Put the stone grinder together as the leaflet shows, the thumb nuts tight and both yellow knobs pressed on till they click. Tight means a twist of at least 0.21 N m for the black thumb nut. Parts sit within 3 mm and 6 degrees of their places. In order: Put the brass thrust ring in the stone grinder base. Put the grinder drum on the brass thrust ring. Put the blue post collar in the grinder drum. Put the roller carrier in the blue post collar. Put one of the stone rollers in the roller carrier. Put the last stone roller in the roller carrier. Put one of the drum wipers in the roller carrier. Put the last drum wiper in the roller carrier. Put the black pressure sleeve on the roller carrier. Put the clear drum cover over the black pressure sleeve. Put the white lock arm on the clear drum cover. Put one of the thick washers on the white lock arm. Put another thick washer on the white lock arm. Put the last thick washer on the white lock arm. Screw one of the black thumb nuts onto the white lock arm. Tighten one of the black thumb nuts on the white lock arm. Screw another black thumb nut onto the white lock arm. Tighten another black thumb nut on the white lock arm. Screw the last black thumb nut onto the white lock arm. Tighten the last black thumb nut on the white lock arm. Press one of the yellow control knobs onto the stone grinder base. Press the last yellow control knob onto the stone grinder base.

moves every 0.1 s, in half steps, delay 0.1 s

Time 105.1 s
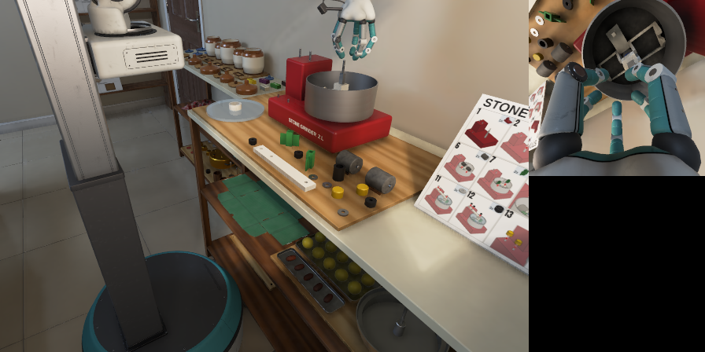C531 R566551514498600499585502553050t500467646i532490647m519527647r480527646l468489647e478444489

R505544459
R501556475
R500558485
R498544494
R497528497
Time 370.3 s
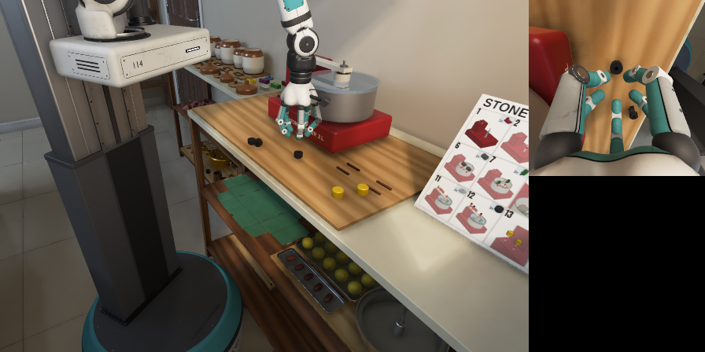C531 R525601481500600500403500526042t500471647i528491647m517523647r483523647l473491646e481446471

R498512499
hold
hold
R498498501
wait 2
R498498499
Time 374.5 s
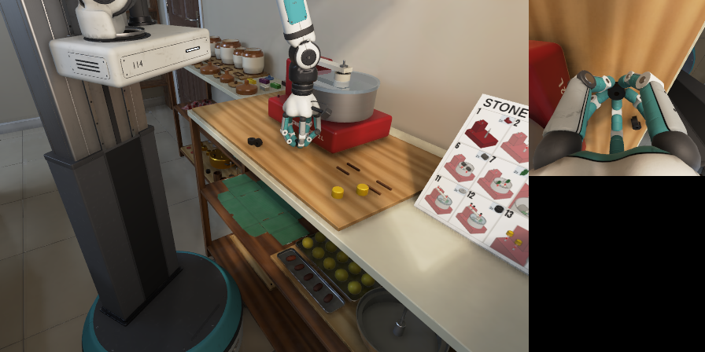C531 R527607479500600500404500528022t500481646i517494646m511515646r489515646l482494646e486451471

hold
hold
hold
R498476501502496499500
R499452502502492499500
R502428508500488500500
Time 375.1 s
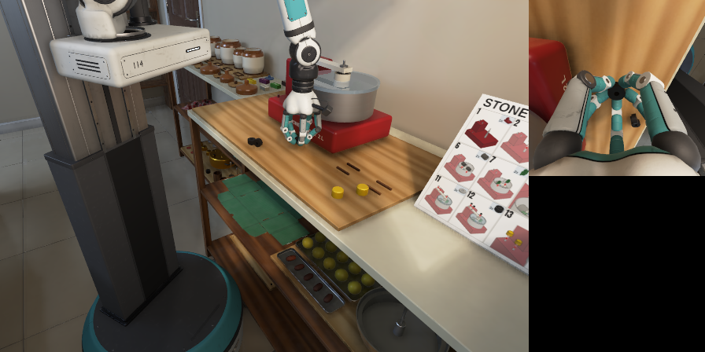C531 R527604479500600500403500526022t500481646i517494646m511515646r489515646l482494646e485450470

R506412515500486500500
R515404525500484500500
R522406533501484502500
R528414542501484502500
R532422547500484500500
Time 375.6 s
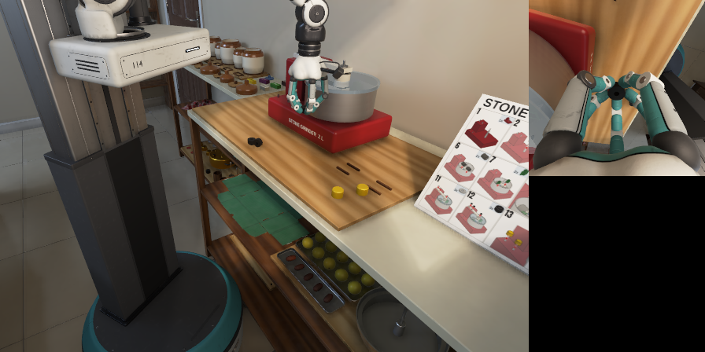C531 R531581486500600500401500512022t500481646i517494646m511515646r489515646l482494646e472437470

R536426554500484500500
R540430561500484500500
R544434567500484500500t500516491i480507488m487484488r514482486l521504488
R546436568500484500500
R549440569501484502500
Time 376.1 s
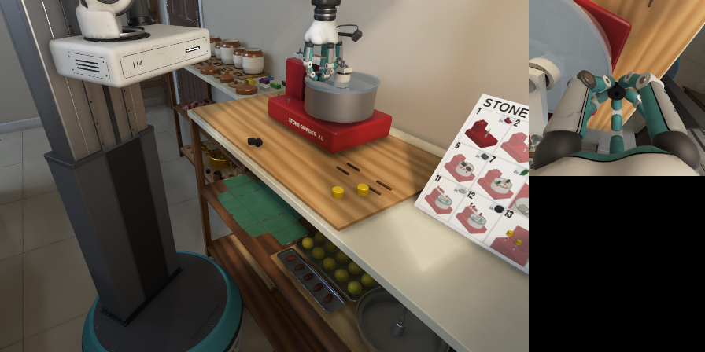C531 R543562502500600500400500497022t500481646i517494646m511515646r489515646l482494646e468434475

R551444571502484499500
R549454565502484499500
R547464557500486500500
R547486543500490500500
R545502533502490499500
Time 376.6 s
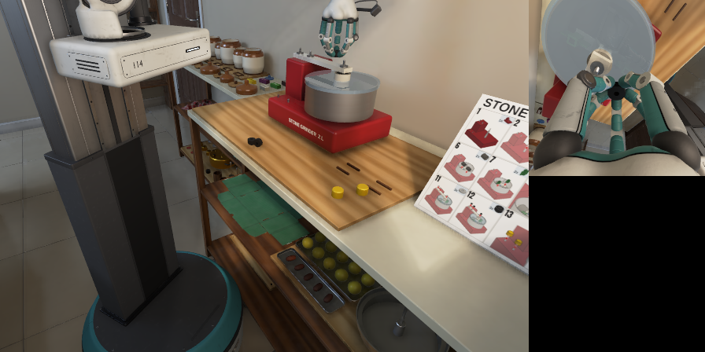C531 R557550520499600500401499483022t500481646i517494646m511515646r489515646l482493646e472440481

R531510522502492499500
R518508514
R505504505499498498500
R500500500
hold
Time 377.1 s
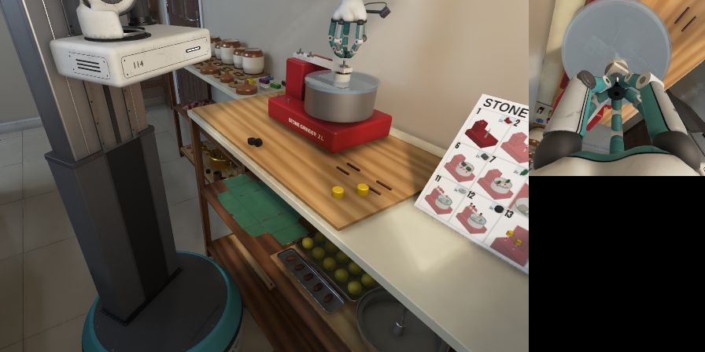C531 R563552524500600500402500478022t500481646i517494646m511515646r489515646l482493646e478448485

hold
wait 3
R496504499
R498512499
R498516499
R498516499
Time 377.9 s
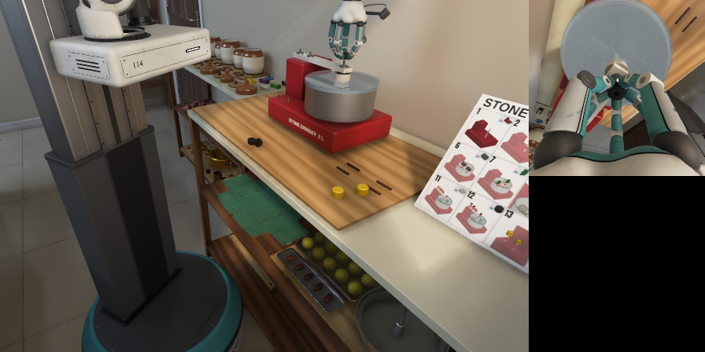C531 R563554524500600500402500478022t500481646i517494646m511515646r489515646l482493646e479448485

R496514499
R496512499
R496508499
R498502499
hold
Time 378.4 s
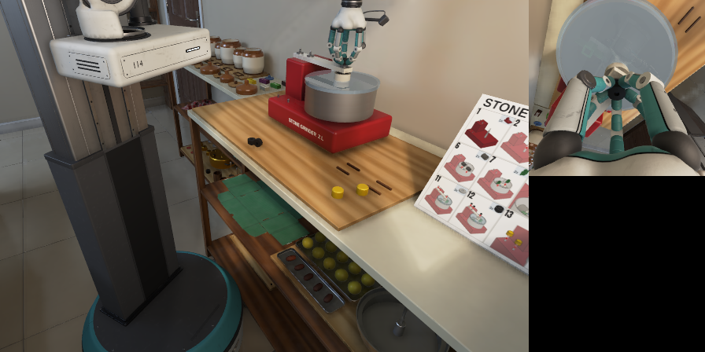C531 R563557524500600500402500478022t500481646i517494646m511515646r489515646l482493646e480450486

hold
R498502499500544500500i480506488m488483489r515482486l521505488
R498502499500588500500
R498502499500606500500
R497502497500608500500
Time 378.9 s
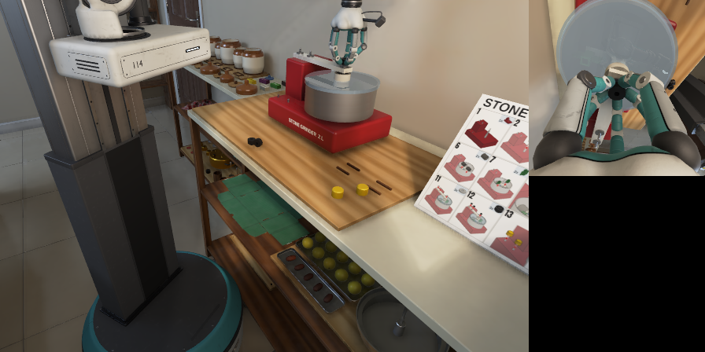C531 R563557524500600500402500519022t500482646i517494646m512515646r490516646l482494646e480450486

R497502497500608500500
R498502499500608500500
R498500499500608500500
R498500499500608500500
R498502499500608500500
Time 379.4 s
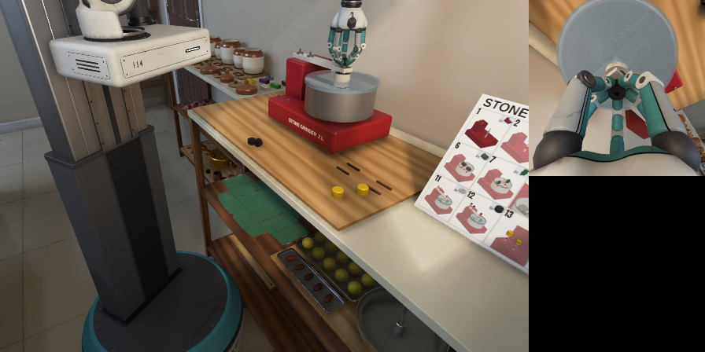C531 R563557524500600500462500593022t500482646i517493646m512515646r490516646l482494646e480450486

R497500497500608500500
R497500497500608500500i480508488m486484488r513481486
R498500499500608500500
R498500499500608500500
R498500499500608500500
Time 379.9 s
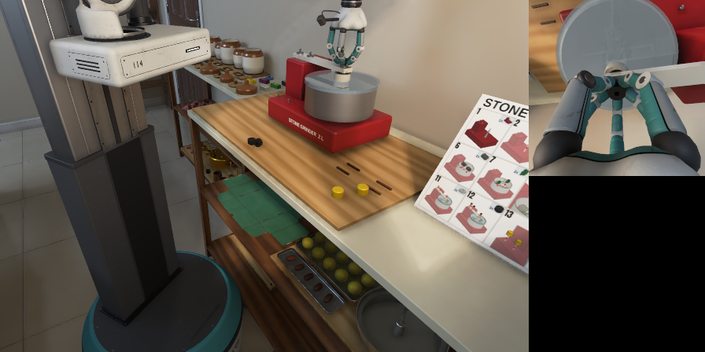C531 R563558524500600500558500582022t500482646i517493646m512515646r490516646l482494646e480450486

R498500499500606500500
R498500499500606500500
R497500497500608500500i480509487r512481486l521503488
R497500497500608500500
R497500497500608500500
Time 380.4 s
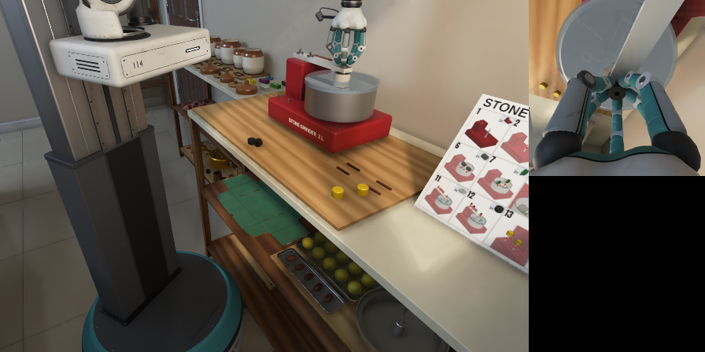C531 R563558524500600500600500496022t500481646i517494646m511515646r489515646l482494646e480450486

R497500497500608500500
R497500497498606501500
R497500497498606501500
R497500497500606500500
R497500497500608500500
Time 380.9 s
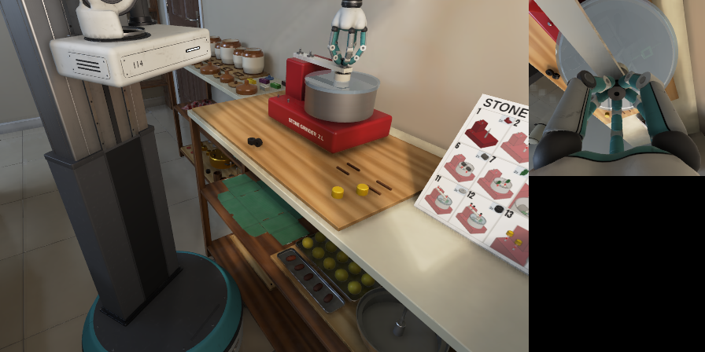C531 R563558524499600500551500414021t500481646i517494646m511515646r489515646l482493646e480450486

R497500497500608500500
R497500497500606500500
R497500497500606500500
R497500497498608501500
R498500499498606501500i481508488m488483488r514482487l521505488
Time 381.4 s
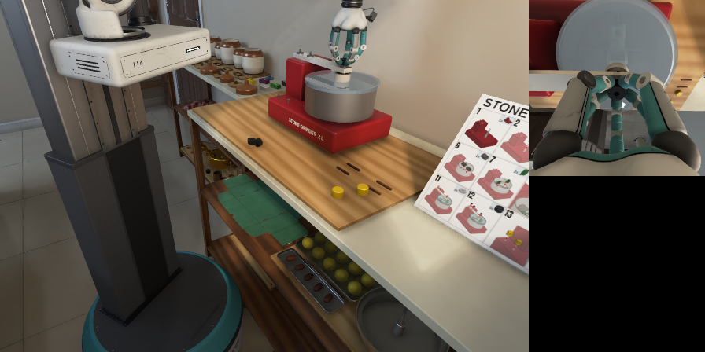C531 R563558524499600501455500410021t500481646i517494646m511515646r489515646l482493646e480450486

R498500499500578500500
R497500497500536500500
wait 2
R498496499t500511494i486505492m491488492r510487491l515504492
R498494499t500503498i496502498m497496498r503496498l505501498
R498494499t500499500i501500500m500501500r500501500l500499500
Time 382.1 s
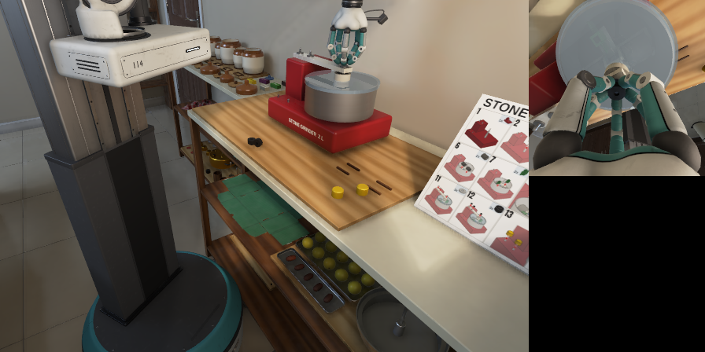C531 R563558524499600500420499439022t500481646i517494646m511515646r489515646l481494646e480450486

Rl500499500
R496494499m501500500r500500499l500500499
R496494499499490498500t500499499i501500499m501500499r500500499l500500499
R498496499499454498500t500497499i503499499m502502499r498502499l497499499
R498496499500416500500t500493500i507498500m503505500r496506500l494498500
R496498499500398500500r496506500
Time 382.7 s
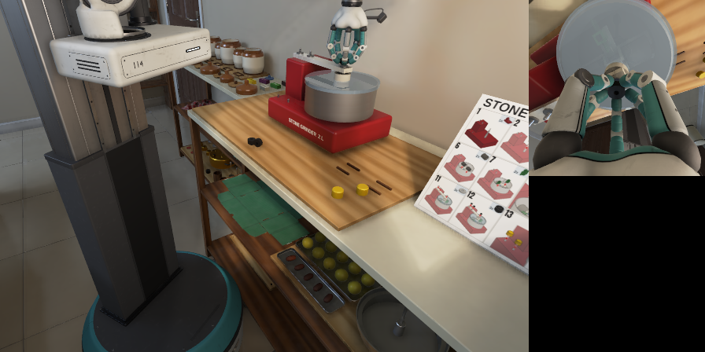C531 R563557524500600500430500428028t500478646i520494646m513517646r487517646l479493646e480450486

R496498499500394500500t500497501r498504501
R496498499500394500500r500501500l499500500
R498498499500394500500m501501500
R498498499500394500500
R498498499500394500500
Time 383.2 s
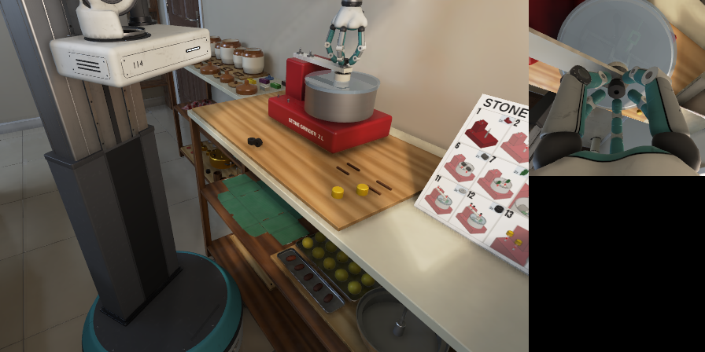C531 R563557524500600499520500402039t500473647i526492646m516522646r484523647l474491646e480450486

R496498499500394500500
R496498499500394500500
R498498499500394500500
R498498499500394500500
R498498499500394500500
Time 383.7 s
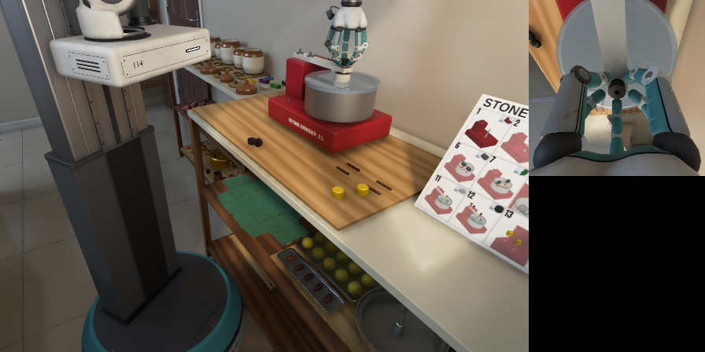C531 R563557524500600499593500463039t500473647i526492646m516522646r484523646l474491646e479450486

R496496499500394500500
R496496499500394500500
R498498499500394500500
R498498499500394500500
R498498499500394500500
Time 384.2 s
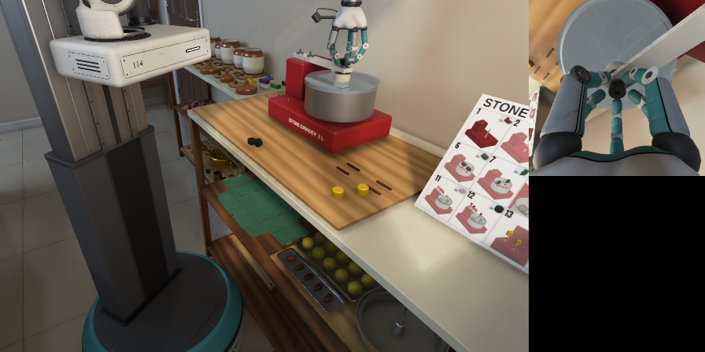C531 R563557524500600500582500557039t500473647i526492646m516522646r484523646l474491646e479449486

R496498499500394500500
R496498499500394500500
R496496499500394500500
R498496499500394500500
R498498499499394498500
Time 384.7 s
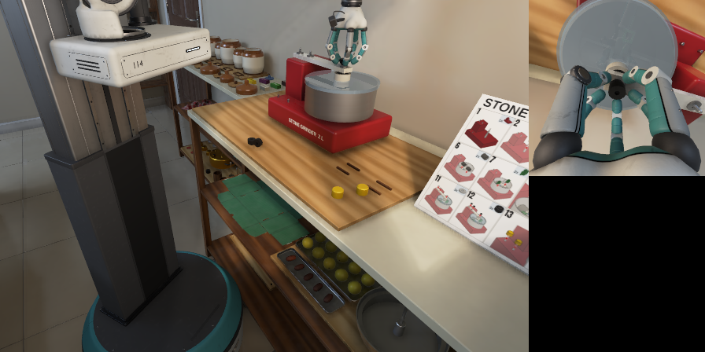C531 R563557524500600500497500600039t500473647i526492646m516522646r484523646l474491646e479449485

R498498499499394498500
R496498499500394500500
R496498499500394500500
R498498499500394500500
R498496499500394500500
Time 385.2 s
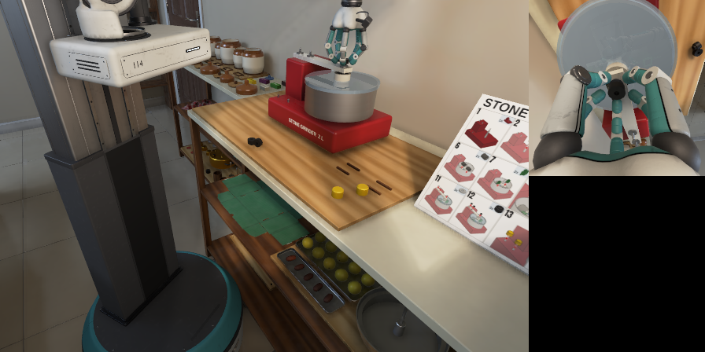C531 R563557524500600500415500552039t500473647i526492646m516522646r484523646l474491646e479449485

R496496499500394500500
R496498499500420500500
R498498499500464500500
R498498499502492499500
hold
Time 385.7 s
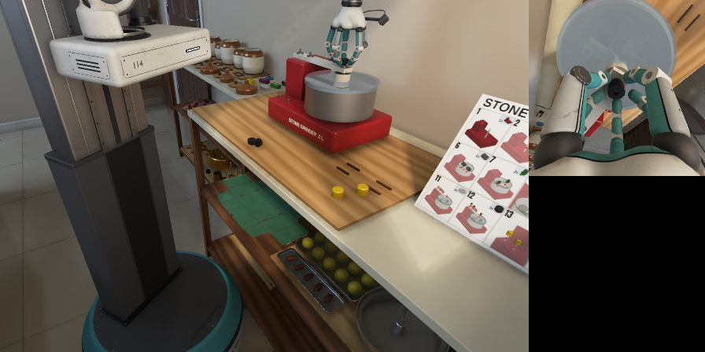C531 R563557524500600500402500480039t500473647i526492646m516522646r484523646l474491646e480450486

hold
hold
Rt500504500i497501500m498497500r502497500l503501500
Rt500507500i493502500m496494500r504494500l506502500
Rt500510500i491503500m494492500r506492500l509503500
Rt500505500i495501500m497496500r503496500l504502500
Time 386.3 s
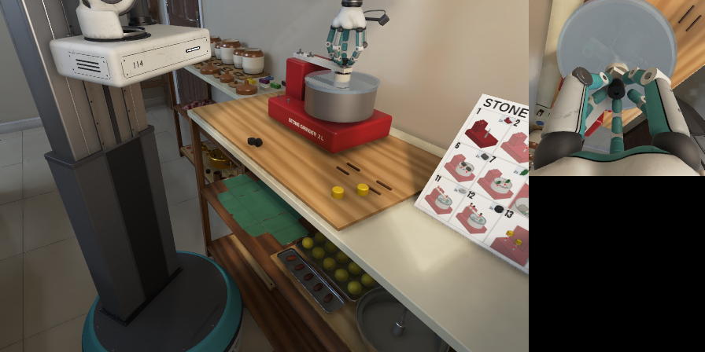C531 R563557524500600501402500479033t500476647i524492647m515520647r486520647l476492646e480449485

Rt500500499i495502500m497496500l505502500
Rt500505497i495502497m496495497r504494496l505502497
Rt500512494i487504493m491488492r509487492l514504492
Rt500517492i481506488m487483487r513481487l521507487
R496496499500528500500t500514493i483505490m489485489r512484489l519506489
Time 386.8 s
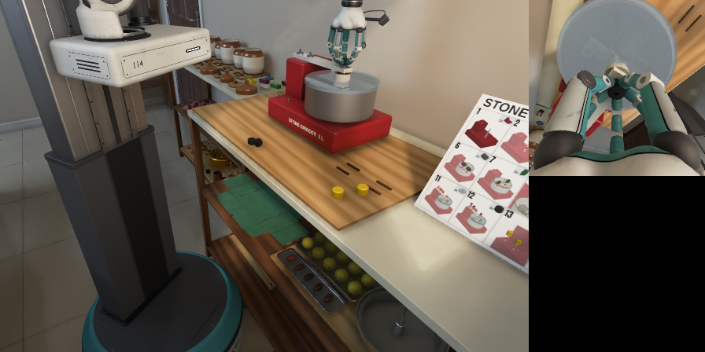C531 R563557524500600501402500480022t500481646i517494646m511515646r488516646l481494646e480449485

R496496499500570500500t500511495i487504493m491488492r510487492l515504492
R496496499500598500500m490489492
R498496499500606500500t500513493i485506491m488487490r510484490l517504490
R498496499500606500500t500516492i482507489m486485488r512482488l521505488
R498496499500606500500t500516491i481507488m486484487r513481487l522505487
